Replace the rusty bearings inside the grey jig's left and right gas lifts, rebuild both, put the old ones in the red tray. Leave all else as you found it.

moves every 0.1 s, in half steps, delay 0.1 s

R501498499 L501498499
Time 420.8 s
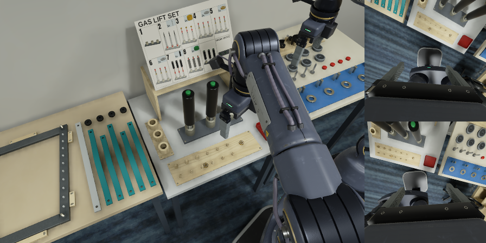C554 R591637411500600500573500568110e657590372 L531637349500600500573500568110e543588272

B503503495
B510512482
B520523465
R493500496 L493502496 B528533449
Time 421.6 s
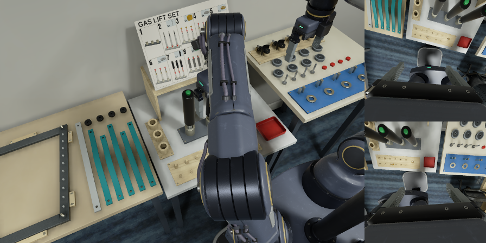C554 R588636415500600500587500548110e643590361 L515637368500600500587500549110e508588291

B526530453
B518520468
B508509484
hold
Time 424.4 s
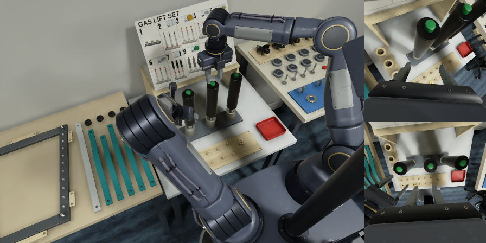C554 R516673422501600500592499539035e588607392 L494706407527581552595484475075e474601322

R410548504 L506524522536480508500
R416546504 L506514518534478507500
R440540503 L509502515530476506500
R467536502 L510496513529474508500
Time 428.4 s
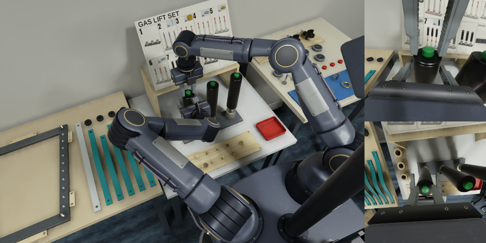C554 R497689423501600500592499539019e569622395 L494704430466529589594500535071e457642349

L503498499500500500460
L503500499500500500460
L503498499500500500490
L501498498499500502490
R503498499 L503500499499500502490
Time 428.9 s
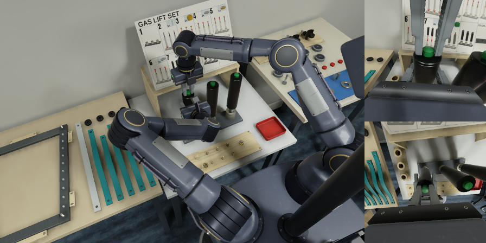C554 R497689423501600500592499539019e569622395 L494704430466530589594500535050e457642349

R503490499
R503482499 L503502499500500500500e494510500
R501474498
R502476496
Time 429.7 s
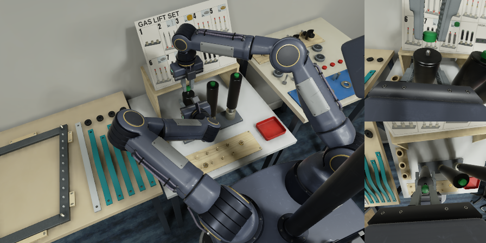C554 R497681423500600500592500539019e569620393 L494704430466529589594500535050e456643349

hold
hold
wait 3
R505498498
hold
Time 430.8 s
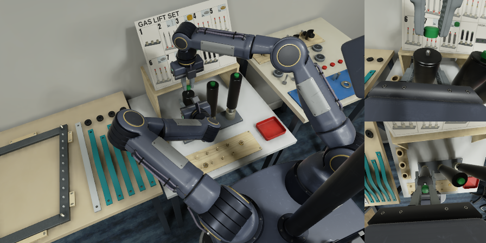C554 R499681423501600500592499539019e571618394 L494704430466529589594500535050e456643349

R584506502
R600512500
R607520498
R607528497 L501500498
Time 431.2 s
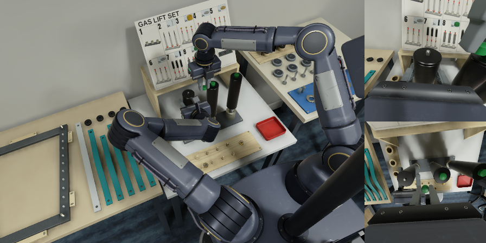C554 R518684424500600500592500539019e589609395 L494704430466529589594500535050e456643349

R604536495 L501482498
R599542495 L501460498
R596548498e566490501 L503438499
R592554501 L503426497
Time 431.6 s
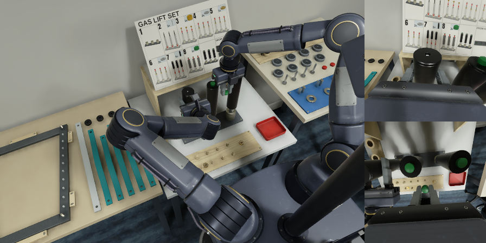C554 R539693424500600500592500539019e605604393 L494698430466530589594500535050e457637346

R586560505 L501412498e508436460
R581566508 L501400498e512430451
R577570512 L501396498e518428445
R573574517 L501394498e524430443
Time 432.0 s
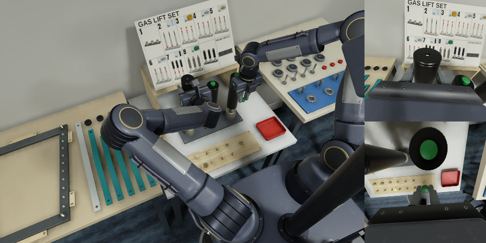C554 R557708426500600500592500539019e614605395 L494678430466530589594500535050e460621336

R569576522 L500394500e526434442
R565578527 L501398498e527442444
R560582533 L500408496
R556582538 L498428488
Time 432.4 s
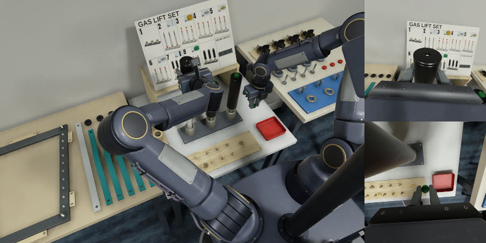C554 R571725431500600500592500539019e618611401 L494657429466530589594500535050e466609324

R552582541 L492454466
R549580544 L489480443
R543580548502500501500 L486504440
R540578551 L486526449e499494465
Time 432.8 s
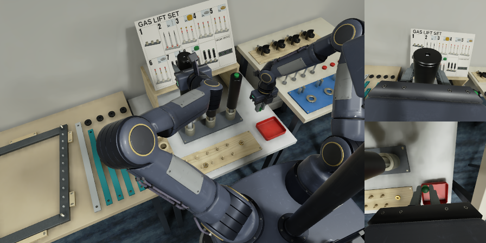C554 R581743441500600500592500539019e619623410 L492652420467530589594500535050e471601310

R532566548 L484558461e475520498
R524556540 L480586466e455540525
R512548522 L480600470e443558544
R504544506 L481602473e440570551
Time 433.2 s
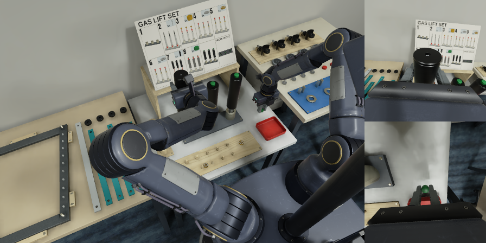C554 R586756450500600500592500539019e621635417 L488669413466529589594500535050e462609314

R501534498 L484604476e441582554
R499524497 L486606477e441594554
L488604478e448600548
R501502498 L489604480e455604542
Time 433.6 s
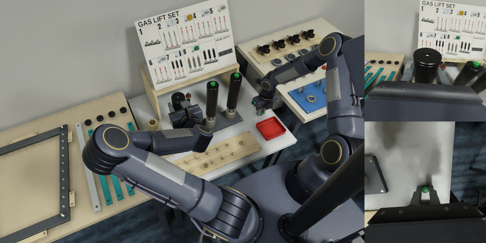C554 R586761450500600500592500539019e619639418 L485692408466529589594500535050e450628325

L492604484e463606537
L493606486e468610530
L496602490
L499590493
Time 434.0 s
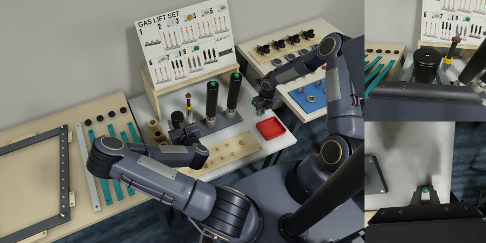C554 R586761450500600500592500539019e619639418 L483714406466529589594500535050e443652332

L502572496
L502556496
L501538498
L501522498
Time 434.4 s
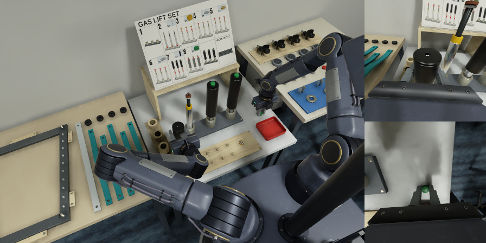C554 R586761450500600500592500539019e619639418 L483728406466529589594500535050e443664335

L503508499
hold
L501498498
hold
R501502498500500500516 L501500498500500500525
hold
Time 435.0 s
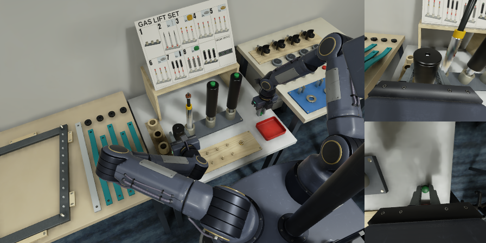C554 R586761450500600500592500539019e619639418 L483729406466529589594500535050e443665335

hold
R500500500
hold
hold
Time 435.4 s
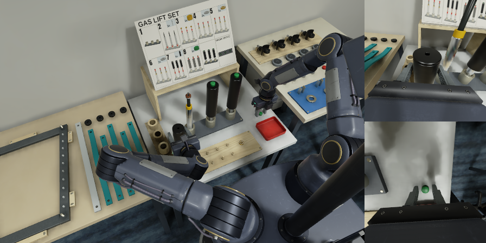C554 R586762450500600500592500539035e619639419 L483729406466530589594500535075e443665335

R501494498 L501494498
R501478498 L501474498e499482493
R498458495 L501450498e497460486
R489448478 L501434498
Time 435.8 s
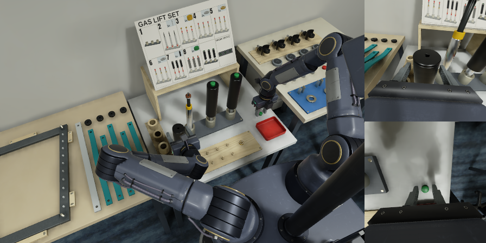C554 R586759450500600500592500539035e620636417 L483726406466530589594500535075e443661334

R480442459 L503428499
R469432448 L511436505504500502500
R462422445 L523444512509500504500
R455418447 L542442524518500508500
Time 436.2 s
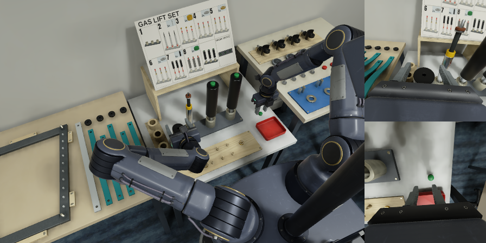C554 R581746441500600500592500539035e618623410 L484712406466528590594500535075e445650334

R451416450e494444461 L558436533527500509500e527528565
R447418455 L561440536527500509500e532532569
R444418457 L556448536522500509470e536522565
R439418464 L533464535515500506500
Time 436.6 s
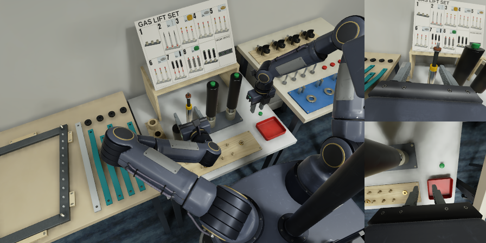C554 R570728431500600500592500539035e616611402 L496700414465510593594500535075e451654348

R438418468 L508482538507500503500
R432420472 L491492542
R428424475 L484498543
R424424480 L485500537
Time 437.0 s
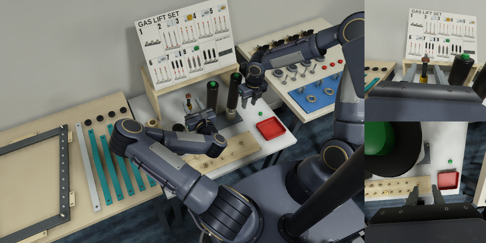C554 R557711425500600500592500539035e612605395 L497696422465505593594500535045e453653350

R422426485 L489500528
R418432488 L495498513
R415438491
R413444497
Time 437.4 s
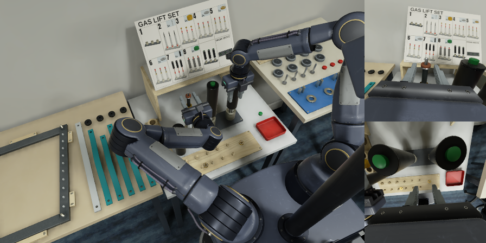C554 R539696422500600500592500539035e603605393 L495696428465505594594500535045e453652350

R408446499
R404454502
R402464503
R401478505e414546510
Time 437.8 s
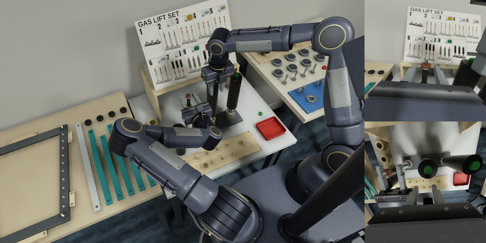C554 R519685422501600500592500539035e587609394 L495696427465505593594500535045e453652350

R401488505
R419502503
R437514500
R466526499
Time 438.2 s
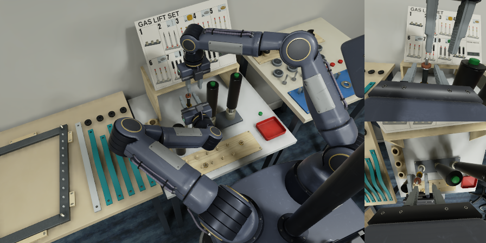C554 R499684423501600500592499539035e570620394 L495696427465505593594500535045e453652350

R492532499
R503522499
hold
hold
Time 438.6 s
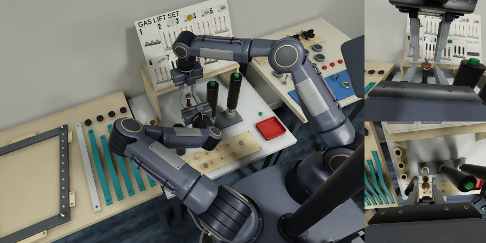C554 R497690423501600500592500539035e569621395 L495696427465505594594500535045e453652350

hold
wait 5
R503506499 L504498500
R504512500
R504516500
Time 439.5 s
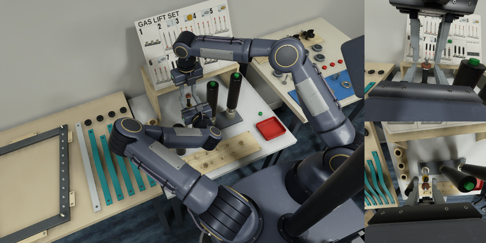C554 R496690423500600500592500539035e569622395 L495696427465505594594500535045e453652350

R504514500
R503508499
hold
hold
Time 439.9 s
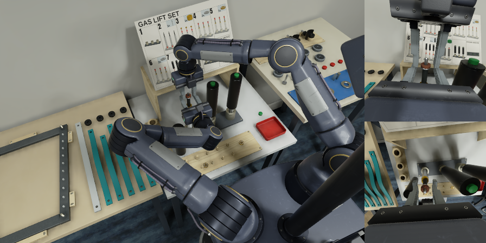C554 R497693423500600500592500539035e569622395 L495696428465505594594500535045e453652350

R503498499500500500465 L503498499500500500460
L503498499500500500460
L503498499500500500460
hold
L503500499500500500462
hold
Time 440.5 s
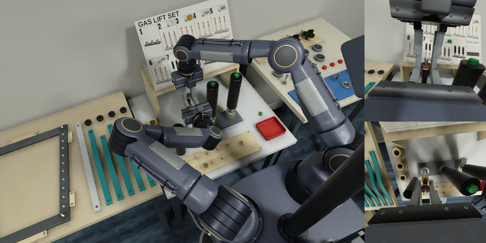C554 R497693423500600500592500539022e569622395 L495696428465505594594500535022e453652350

hold
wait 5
R508498501500482500500 L510502502
R516496504500460500500 L516504504e503518510
R514494503499428502500 L514504503e503514508
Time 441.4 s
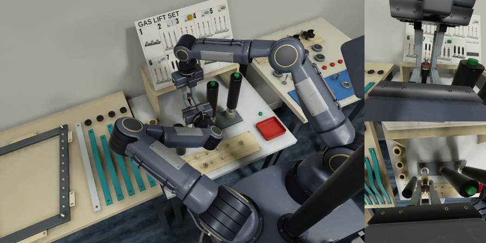C554 R498693424500600500586500552022e571622396 L496696428465505593594500535022e454654351

R506492500500400500500
R504490500500382500500
R504488500500382500500
R506488500502380501500e508512516
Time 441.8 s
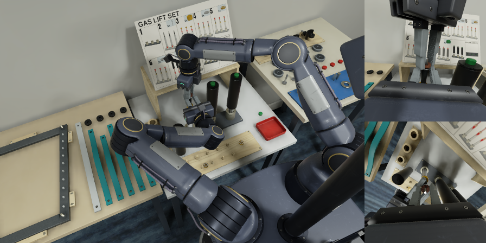C554 R498692424500600499523501597022e572624399 L497696428465504593594500535022e454654351

R506486500502380501500e508514516
R506486500500378500500e505516515
R506484500501382498500e502514512
R506484500503382499500
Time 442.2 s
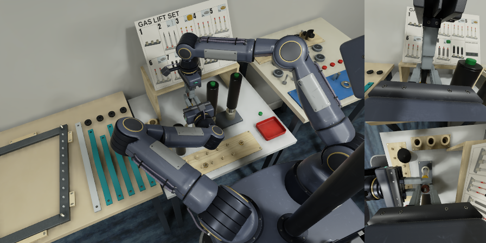C554 R498692424500600499440501580022e574627402 L497696428465504593594500535022e454654351

R506486500502396501500
R506486502500476500500
R504486502500566500500
R504486502503612499500
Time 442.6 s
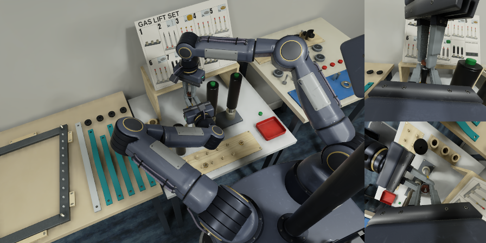C554 R498691424500600499425500566022e574627403 L497696428465504593594500535022e454654351

R506484500503620499500e495486487
R506484500500626500500
R506484500500626500500
R506482500501624498500
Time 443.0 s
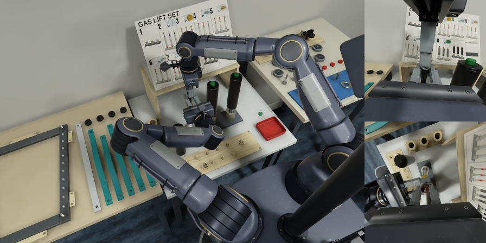C554 R498690424500600500503500600022e573624400 L497696428465504593594500535022e454654351

R504482500501622498500
R504482500500624500500
R504482500500624500500
R504482500500622500500e493490486
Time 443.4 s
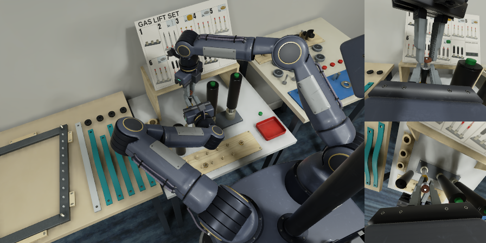C554 R498689424500600500578500562022e571621396 L497696428465504593594500535022e454654351

R504482500500624500500e493490486
R504482500502622501500e492488484
R504482500502618501500
R503478499500590500500 L499504497
